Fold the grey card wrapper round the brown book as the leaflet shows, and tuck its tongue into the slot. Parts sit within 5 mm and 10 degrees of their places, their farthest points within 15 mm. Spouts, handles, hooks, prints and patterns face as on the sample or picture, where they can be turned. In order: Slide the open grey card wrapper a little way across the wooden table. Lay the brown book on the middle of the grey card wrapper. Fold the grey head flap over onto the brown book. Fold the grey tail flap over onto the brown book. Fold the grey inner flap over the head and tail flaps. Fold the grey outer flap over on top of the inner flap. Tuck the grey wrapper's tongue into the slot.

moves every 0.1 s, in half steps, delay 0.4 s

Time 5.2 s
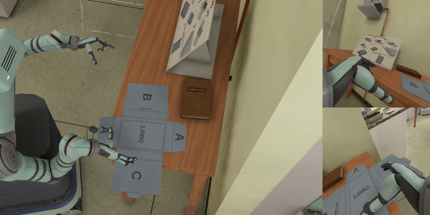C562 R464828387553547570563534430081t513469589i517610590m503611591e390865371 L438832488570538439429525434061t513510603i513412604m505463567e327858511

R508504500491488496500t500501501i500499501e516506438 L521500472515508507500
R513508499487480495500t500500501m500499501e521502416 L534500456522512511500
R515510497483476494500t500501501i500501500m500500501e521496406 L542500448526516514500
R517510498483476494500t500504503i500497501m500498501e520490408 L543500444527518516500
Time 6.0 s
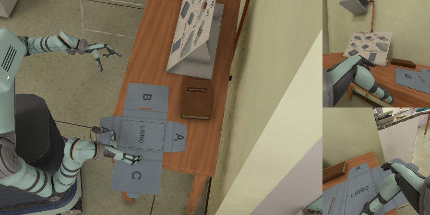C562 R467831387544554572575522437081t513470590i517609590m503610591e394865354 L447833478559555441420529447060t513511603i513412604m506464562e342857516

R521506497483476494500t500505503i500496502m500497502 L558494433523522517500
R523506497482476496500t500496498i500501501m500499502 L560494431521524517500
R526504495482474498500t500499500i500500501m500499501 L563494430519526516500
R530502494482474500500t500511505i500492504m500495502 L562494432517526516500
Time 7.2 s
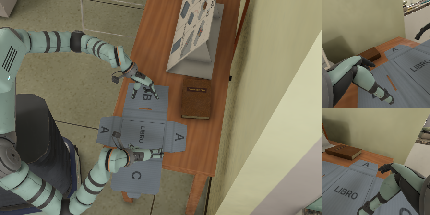C562 R484836384507581558599503484081t513480599i518597599m503600599e411850329 L484835437502592461401506509060t513511603i513412604m506464562e408830503

R509496504487486501500t500502501m500498501 L524504477509518506500
Rt500502500i500498501m500499500 L511500486504510501500
Rt500507502i500494502m500497501 L501498496
R498494502498500500500t500502500i500499500m500499500
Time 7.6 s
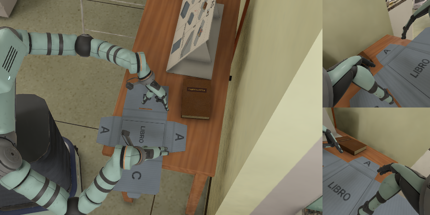C562 R489836384495589546600507498081t513483600i517593602m503594603e420842329 L492836429489595472404497529060t513511603i513412604m506464562e419819490

Rt500508502i500495501m500497500
R498496502t500514503i500492502m500495501 L498498502500500500500
Rt501520504i500488503m500493501
Rt500493499i500506499m500504500 L496496501
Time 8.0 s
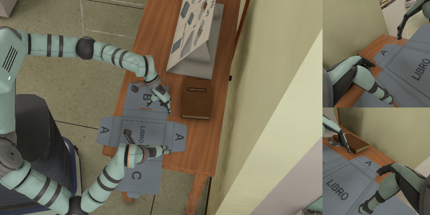C562 R490836384491591541600508504081t513488601i517589604m503591604e423839329 L496837426484596477407493537060t513511603i513412604m506464562e422815483

hold
Rm500506499
hold
R496494501i500501499 L496494501
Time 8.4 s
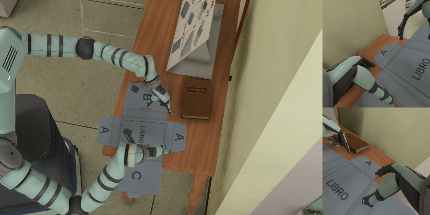C562 R490836384491591540600508504071t513500604i517581605m503586605e423839329 L496837426484596477407493537060t513511603i513412604m506464562e422815483

R495494503
L495494503
hold
hold
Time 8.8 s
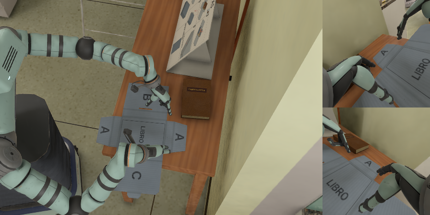C562 R490836384491591540600508504081t513488602i517591603m503592604e423839329 L496837426484596477407493537060t513511603i513412604m506464562e422815483

hold
R494510499 L495512497
R492526498 L493528494
R492534498 L491536496
R489534502e479526510 L488534497
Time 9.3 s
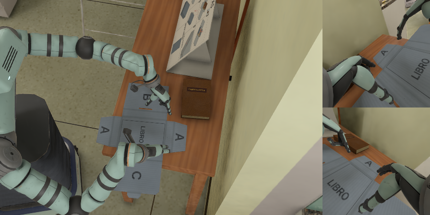C562 R490836384491591540600508504081t512487602i517591603m503592604e423839329 L496837426484596477407493537060t513511603i513412604m506464562e422815484

R480520508 L478520497
R470506514 L467504501
R454504523 L454500512
R442502530m499495502 L445498527
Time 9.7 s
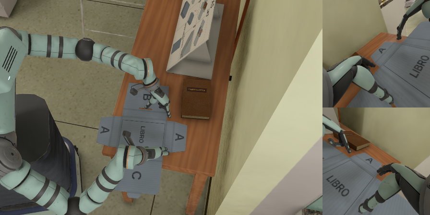C562 R489840384491591540600508504081t512487602i517592603m503592604e420842329 L495841425484596477407493537060t513511603i513412604m506464562e421818484

R449500546m499494502 L450498542i500499500
R463500555m499492502 L464496551
R480498543m499491502 L482496543i500499500
R492494527m499493502 L494492525e496504509
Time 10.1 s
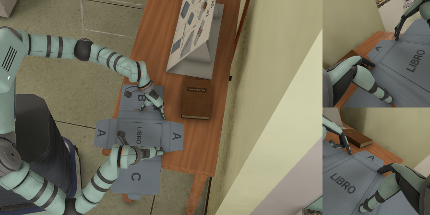C562 R483844386493591540600506504081t512487602i517592603m504597602e416846329 L488845426484596477407493537060t513511603i513412604m506464562e417823488

R506480512502498502500t500505502i500498501m500497501 L506474512500502500500
R518462502500494498500t500513503i500493502m500497500e526482514 L512458503499504496500t500498501i500502501
R537448510499486487500t501526504i500484504m501493501 L514448493498508489500t500493502i500507502
R554448524496478481500t501529502i500482503m500491501 L515448487498510483500t500498501i500502501
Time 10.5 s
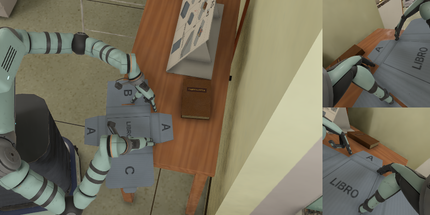C562 R475844395493591540600506504081t512487602i517592603m503594603e416847332 L480845435484596477407494537061t513511603i513411604m506464562e412827499

R561452530497474477500t500493499i500503500m500499501 L516456485498512479500t500493502i500505502
R561460528497474475500t500484498i500508499m500501500 L516466485497512479500t500498500i500501500
R563472528497474475500m500501500 L516472483497512479500t500493502i500507502
R563484528497474475500t500497498i500499499m500497500 L516478483497512479500t500501499i500498499
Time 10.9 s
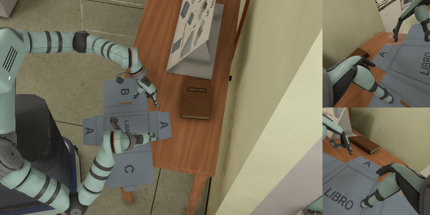C562 R479839397493592540600505507081t513495604i517587604m503589604e421844335 L483839436486596477408496539059t513510604i513412604m506464562e414824498

R561490528497474475500t500504501i500497501 L516484483497514479500t500497501i500501500
R561492528497474475500t500518502i500490502m500494501 L516488483497514479500t500484501i500514501m500500498
R563494530497474475500t500503500i500496500m500496500 L518490485497512479500t500498499i500501499m499500500
R563494530498474473500t500508500i500496500m500497500 L516492485497512479500t500498500i500502500m499500500
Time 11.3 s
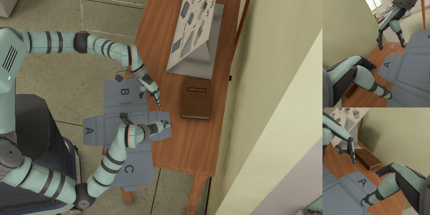C562 R495829404502593536595487529077t513496605i517585606m503585605e429837341 L488830432500597475413512548049t513503605i513420607m506464562e416822496

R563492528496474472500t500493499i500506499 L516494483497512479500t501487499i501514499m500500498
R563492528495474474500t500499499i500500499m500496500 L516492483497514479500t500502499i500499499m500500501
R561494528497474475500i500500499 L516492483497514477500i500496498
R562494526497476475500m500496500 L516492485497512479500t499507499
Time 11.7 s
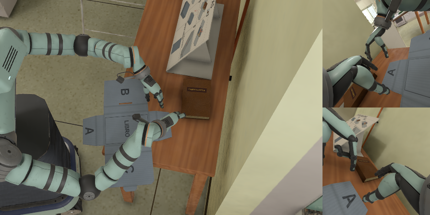C562 R509828410511593536583472548060t513506606i517577607m503580606e433832347 L492828428513595473421526556035t513493606i513428607m505464561e416824493

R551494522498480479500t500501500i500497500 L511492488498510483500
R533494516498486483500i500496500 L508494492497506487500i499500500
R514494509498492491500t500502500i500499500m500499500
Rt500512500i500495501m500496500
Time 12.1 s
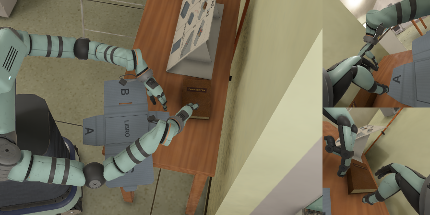C562 R524827417521591536565459564062t513503605i517578606m503577605e439822356 L497827424525592469433540563036t513494605i513428606m505464562e416826490

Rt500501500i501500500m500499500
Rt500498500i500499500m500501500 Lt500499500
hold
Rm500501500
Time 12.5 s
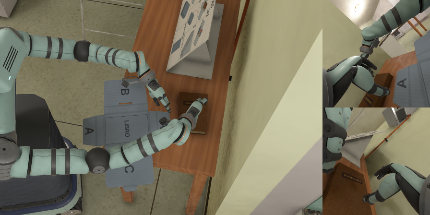C562 R533827420526589538552454572058t513504605i517575606m504575605e442811364 L500826423532588465440547565039t513496605i513425605m505464563e416827489

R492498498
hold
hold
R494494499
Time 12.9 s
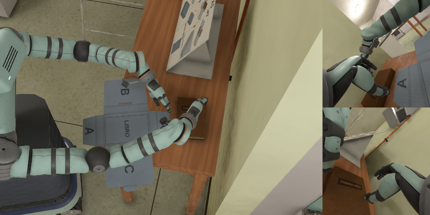C562 R533827420527589538552454572055t513506605i518574606m504574605e442811364 L500826422532588465440547565039t513496605i512426605m505464563e416827489

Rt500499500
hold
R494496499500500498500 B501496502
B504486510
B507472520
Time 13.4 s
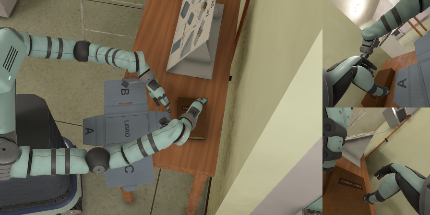C562 R533827420527589538552454572056t513505605i517574606m504574605e442812364 L500826423532588465440547565039t513496605i512426605m505464563e416827489

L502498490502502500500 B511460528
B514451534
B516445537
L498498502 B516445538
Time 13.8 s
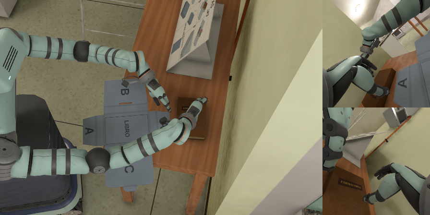C562 R533826421527589538551454573057t513505605i517574606m504574605e444812362 L500826423532588465440547564039t513496605i512426605m505464563e416827487

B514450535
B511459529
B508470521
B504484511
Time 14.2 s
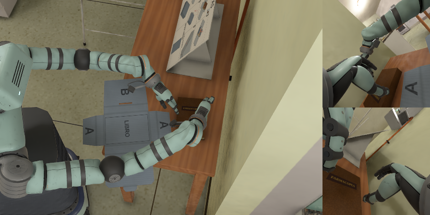C562 R541827421523588541544453577057t513505605i517574606m504574605e457812355 L508826420535588469434547559039t513496605i512426605m505464563e417827476

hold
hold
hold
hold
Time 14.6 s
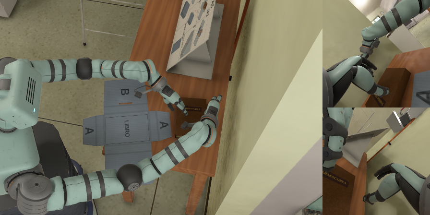C562 R548827422519588543536453581057t513505605i517574606m504574605e470812349 L515826418537589473429546553039t513496605i512426605m505464563e419827467

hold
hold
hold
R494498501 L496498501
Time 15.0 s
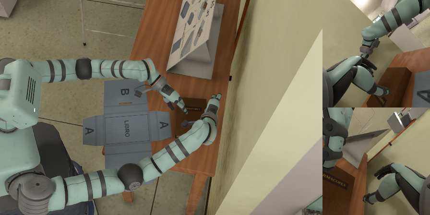C562 R547826424519589543536453581057t513505605i517574606m504574605e471812349 L514826419538588472429547552039t513496605i512426605m505464563e419827466

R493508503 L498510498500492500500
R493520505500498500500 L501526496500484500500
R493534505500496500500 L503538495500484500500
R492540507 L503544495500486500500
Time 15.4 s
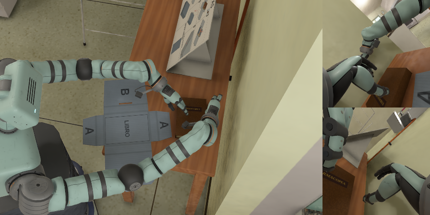C562 R548827423519588543536453581057t513505605i517574606m504574605e471812349 L515826418538588473429547552039t513496605i512426605m505464563e419827466

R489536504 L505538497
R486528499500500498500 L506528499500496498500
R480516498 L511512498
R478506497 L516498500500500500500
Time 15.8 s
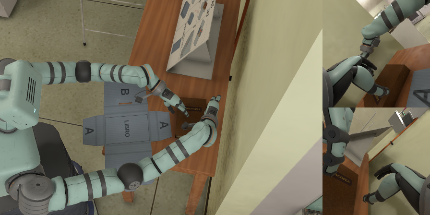C562 R547832424518588543535453581057t513505605i517574606m504574605e470813350 L516832418540589476424547546039t513496605i512426605m505464563e418831464

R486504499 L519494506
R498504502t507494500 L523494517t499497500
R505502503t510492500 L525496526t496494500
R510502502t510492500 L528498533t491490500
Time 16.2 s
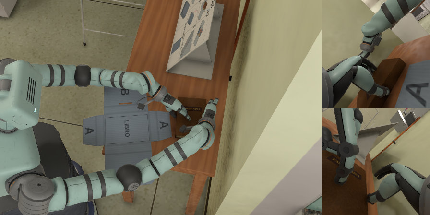C562 R546838425519588543534453581054t509507605i517574606m504574605e469818349 L518838418541588478423547542039t513496605i512426605m505464563e417833462

R509502498t511491499 L529498535t490488501
R504500493t511491499 L529498537t487486501
R495500487t512490499 L527498535t486484501
R487498483t513489499 L526496530t485482500
